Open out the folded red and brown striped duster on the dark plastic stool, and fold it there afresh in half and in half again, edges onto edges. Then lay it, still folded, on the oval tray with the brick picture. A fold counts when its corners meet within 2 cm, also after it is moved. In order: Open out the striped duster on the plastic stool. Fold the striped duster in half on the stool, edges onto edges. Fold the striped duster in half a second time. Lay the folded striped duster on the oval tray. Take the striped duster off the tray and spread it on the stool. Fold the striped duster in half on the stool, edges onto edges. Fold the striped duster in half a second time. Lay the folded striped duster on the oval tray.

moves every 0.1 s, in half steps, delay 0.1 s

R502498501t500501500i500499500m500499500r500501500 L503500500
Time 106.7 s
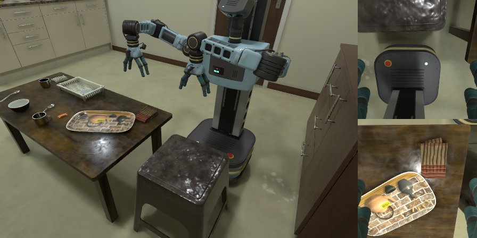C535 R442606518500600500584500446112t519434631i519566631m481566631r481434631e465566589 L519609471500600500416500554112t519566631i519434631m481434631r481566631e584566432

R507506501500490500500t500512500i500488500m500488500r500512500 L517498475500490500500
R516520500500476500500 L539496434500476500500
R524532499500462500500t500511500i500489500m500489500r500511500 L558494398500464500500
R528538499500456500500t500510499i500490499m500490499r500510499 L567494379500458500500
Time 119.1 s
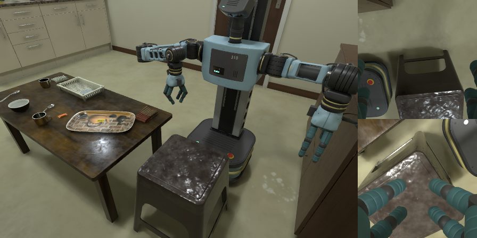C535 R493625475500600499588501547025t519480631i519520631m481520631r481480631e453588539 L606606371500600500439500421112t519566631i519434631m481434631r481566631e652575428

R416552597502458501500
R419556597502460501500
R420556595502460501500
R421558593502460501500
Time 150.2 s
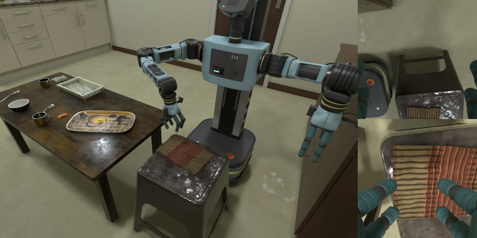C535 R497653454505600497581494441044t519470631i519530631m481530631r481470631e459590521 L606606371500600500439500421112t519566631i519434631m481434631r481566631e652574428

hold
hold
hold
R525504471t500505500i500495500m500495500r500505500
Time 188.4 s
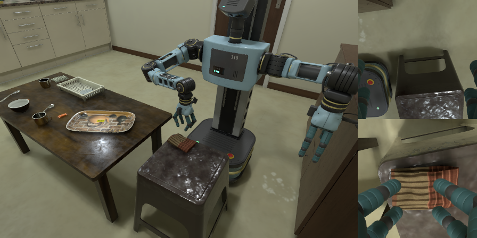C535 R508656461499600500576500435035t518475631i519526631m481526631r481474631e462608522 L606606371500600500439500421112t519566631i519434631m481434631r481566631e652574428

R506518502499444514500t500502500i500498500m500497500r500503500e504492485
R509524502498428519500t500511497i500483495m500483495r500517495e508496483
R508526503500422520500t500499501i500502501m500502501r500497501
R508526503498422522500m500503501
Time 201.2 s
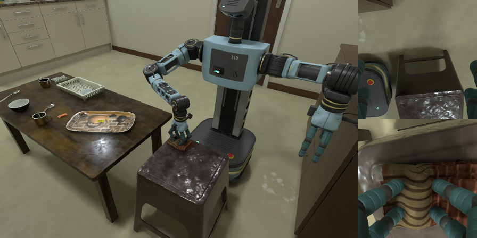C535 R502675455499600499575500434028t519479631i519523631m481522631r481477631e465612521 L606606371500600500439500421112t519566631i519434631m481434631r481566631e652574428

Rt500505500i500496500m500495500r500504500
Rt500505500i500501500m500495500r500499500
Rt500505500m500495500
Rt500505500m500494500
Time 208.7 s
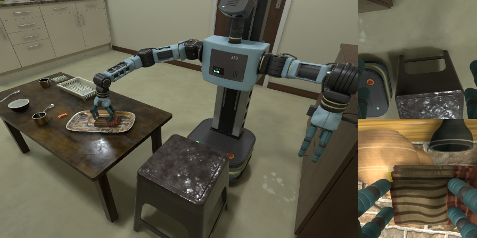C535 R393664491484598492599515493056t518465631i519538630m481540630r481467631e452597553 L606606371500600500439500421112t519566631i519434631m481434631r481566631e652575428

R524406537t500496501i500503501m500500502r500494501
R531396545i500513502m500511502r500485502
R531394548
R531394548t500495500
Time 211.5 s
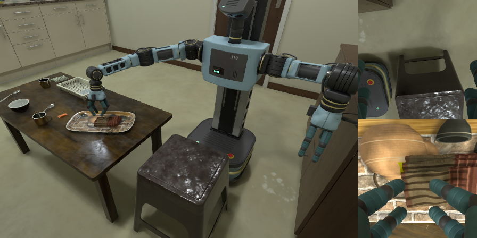C535 R389659489496599487600503493026t518479631i519521631m481521631r481479631e453596541 L606606371500600500439500421112t519566631i519434631m481434631r481566631e652574428

R502502497502500501500
R502498501
hold
R502500501
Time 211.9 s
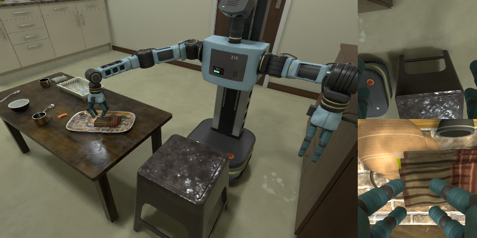C535 R389659489495599488600504493026t518479631i519521631m481521631r481479631e453596540 L606606371500600500439500421112t519566631i519434631m481434631r481566631e652574428

R504508501
R506516502
R508522503
R508522503
R506516502
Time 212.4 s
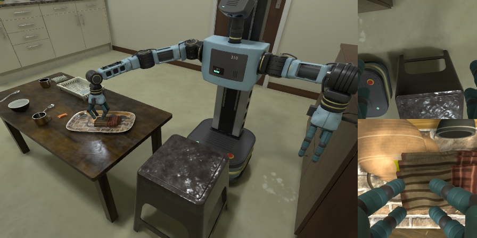C535 R390662489495599488600504493026t518479631i519521631m481521631r481479631e453598541 L606606371500600500439500421112t519566631i519434631m481434631r481566631e652574428

R503508502
hold
hold
Rt500506500i500496500m500495500r500504500
hold
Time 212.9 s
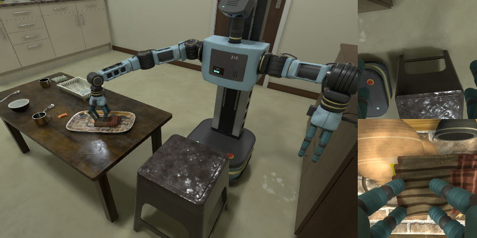C535 R390664489495599488600504493026t518479631i519521631m481521631r481479631e453598541 L606606371500600500439500421112t519566631i519434631m481434631r481566631e652574428

Rt500506500i500496500r500504500
Rt500506500i500496500m500495500r500504500
Rt500506500i500496500m500495500r500504500
Rt500506500i500496500m500495500r500504500
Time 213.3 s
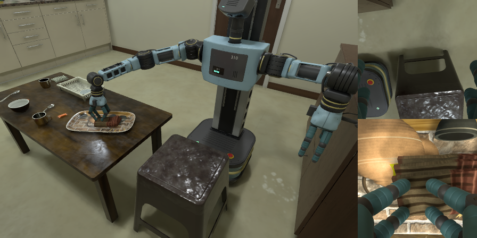C535 R390664489495599488600504493013t518487631i519516631m481516631r481484631e453598541 L606606371500600500439500421112t519566631i519434631m481434631r481566631e652574428

Rt500506500i500496500m500495500r500504500
Rt500506500i500496500m500495500r500504500
Rt500506500i500496500m500495500r500504500
R502498501t500506499i500496500m500495500r500504500
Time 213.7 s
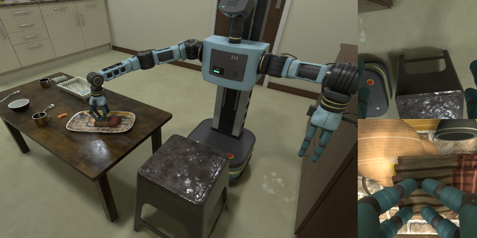C535 R390664489495599488600504493002t518494631i519512631m481510631r481488631e453598541 L606606371500600500439500421112t519566631i519434631m481434631r481566631e652574428

R502496501t500505499i500496500m500495500r500504500
R502492507i500495500m500495500r500504500
R503486512t500503500i500499500m500495500r500499500
R504488518m500495500r500499500
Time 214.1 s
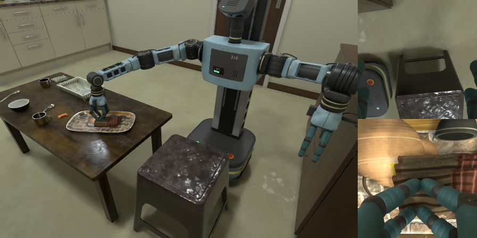C535 R390663489495599488600504493000t518497632i519510632m481506631r481491631e453598543 L606606371500600500439500421112t519566631i519434631m481434631r481566631e652574428

R504492521t500506497i500490496m500492496r500508497
R505496517t500516490i500474486m500478486r500525487
Rt500503497i500488496m500493496r500511497
Rt500506496i500485493m500488494r500514494
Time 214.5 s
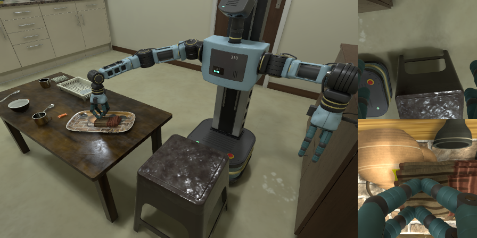C535 R391662492495599488600504493000t518499631i519510632m481503631r481492631e453598547 L606606371500600500439500421112t519566631i519434631m481434631r481566631e652574428

Rt500504496i500487494m500490494r500512494
Rt500503497i500492496m500494496r500508496
Rt500500499i500496498m500497498r500504498
Rm500497498r500503498
Rt500496500i500502499m500503499r500498499
Rt500488501i500509500m500512500r500491500
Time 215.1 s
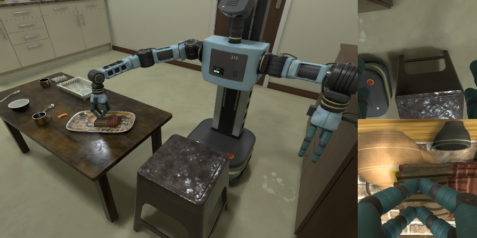C535 R391662492495599488600504493000t518495631i519508631m481505631r481492631e453598547 L606606371500600500439500421112t519566631i519434631m481434631r481566631e652574428

Rt500483500i500514500m500517500r500486500
hold
hold
Rt500498500i500503500r500497500
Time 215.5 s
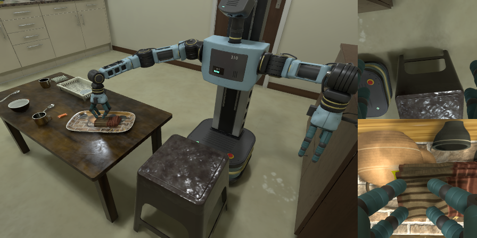C535 R391662492495599488600504493026t518479631i519521631m481521631r481479631e453598547 L606606371500600500439500421112t519566631i519434631m481434631r481566631e652574428

Rm500501500
R500498500
R499498492i500499500
R498498483t500501500m500499500r500501500
R498502480
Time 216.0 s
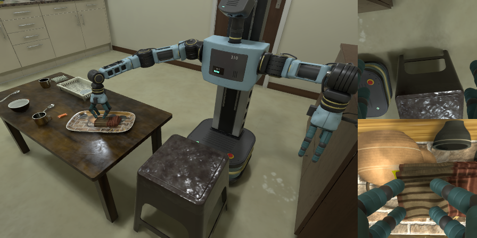C535 R391662491496599488600504493027t518478631i519521631m481522631r481478631e453598545 L606606371500600500439500421112t519566631i519434631m481434631r481566631e652574428

R501508483
R500514490
R501518496
hold
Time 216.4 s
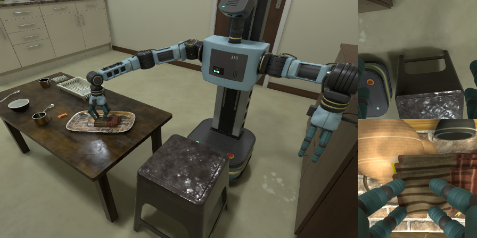C535 R390664488496599488600504493026t518479631i519521631m481521631r481479631e453599541 L606606371500600500439500421112t519566631i519434631m481434631r481566631e652574428

R502506501
Rt500502499i500496499m500496499r500504499
Rt500506499i500491498m500491498r500509498
Rt500508498i500487496m500487496r500513496
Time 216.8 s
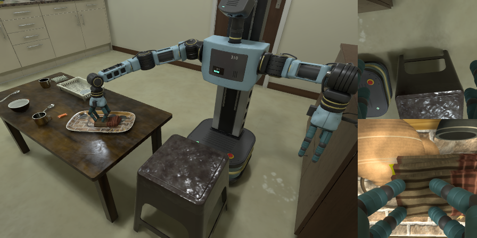C535 R390665488495599488600504493024t518480630i519520631m481520630r481480630e454599540 L606606371500600500439500421112t519566631i519434631m481434631r481566631e652574428

Ri500490497m500491497r500509497
Ri500496499m500496499r500504499
Rt500501501i500500501m500500501r500500501
Rt500501501i500499501m500499501r500501501
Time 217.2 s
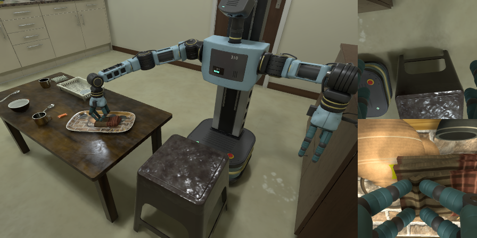C535 R390665488495599488600504493007t518487629i519510628m481511628r481489628e454599540 L606606371500600500439500421112t519566631i519434631m481434631r481566631e652574428

Rt500509497i500487495m500487495r500513495
Rt500519491i500474485m500474485r500526485
Rt500522487i500470479m500470479r500530479
Rt500521488i500471480m500472481r500528481
R502492507
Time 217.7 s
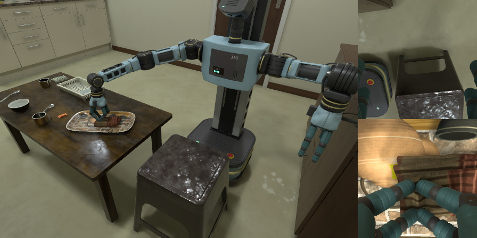C535 R390665488495599488600504493000t518491628i519506628m481505627r481495627e454599540 L606606371500600500439500421112t519566631i519434631m481434631r481566631e652574428

R503486512
R504486518
R504490521
R505496517
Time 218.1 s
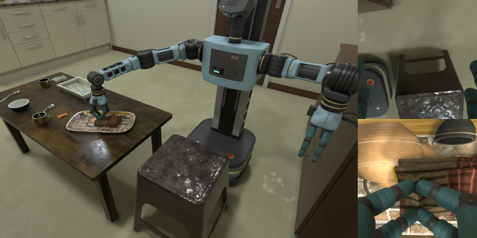C535 R390663491495599488600504493000t518491628i519506628m481505627r481495627e453598544 L606606371500600500439500421112t519566631i519434631m481434631r481566631e652574428

hold
hold
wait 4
R506500502
R510502503
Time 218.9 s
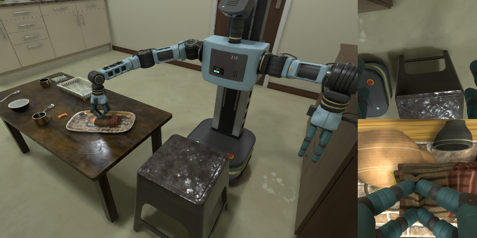C535 R391663492495599488600504493000t518491628i519506628m481505627r481495627e453598546 L606606371500600500439500421112t519566631i519434631m481434631r481566631e652574428

R513504506
R515502504
R512502504
R508500503
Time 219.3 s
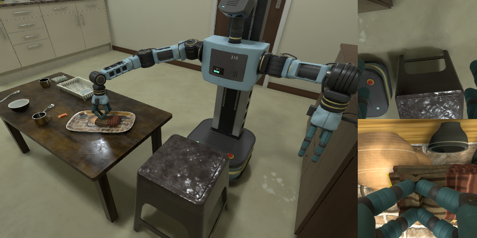C535 R393664492495599488600504493000t518491628i519506628m481505627r481495627e453598549 L606606371500600500439500421112t519566631i519434631m481434631r481566631e652574428

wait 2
Rm500473481r500527481
Rt500513493i500480488m500482488r500518488
Rt500499500i500499499m500501499r500499499
Rt500488502i500514503m500515503r500485503
Rt500487503i500517504m500517504r500484504
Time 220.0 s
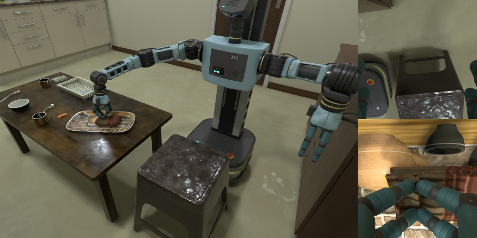C535 R393664493495599488600504493001t518490629i519507628m481506627r481494627e452598550 L606606371500600500439500421112t519566631i519434631m481434631r481566631e652574428

Rt500487503i500517504
Rt500495501i500509502m500508502r500492502
Rt500499500i500503500
R502496501
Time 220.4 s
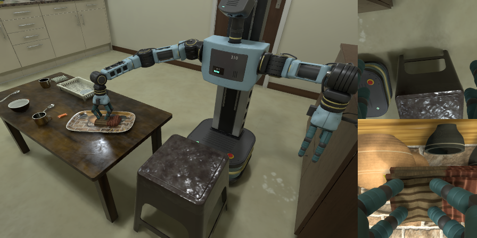C535 R393664493495599488600504493030t518477631i519523631m481521631r481479631e453598550 L606606371500600500439500421112t519566631i519434631m481434631r481566631e652574428

R502482501
R502462504e497482508
R510436513e497470530
R520416526
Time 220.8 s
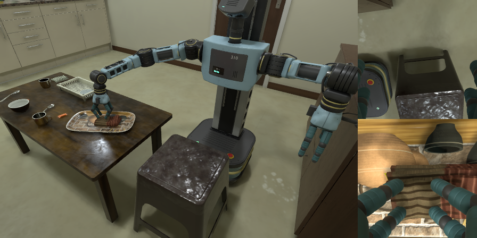C535 R393661493495599488600504493029t518477631i519522631m481522631r481478631e452596552 L606606371500600500439500421112t519566631i519434631m481434631r481566631e652574428

R530404536
R532400543
R532398543
R531404542
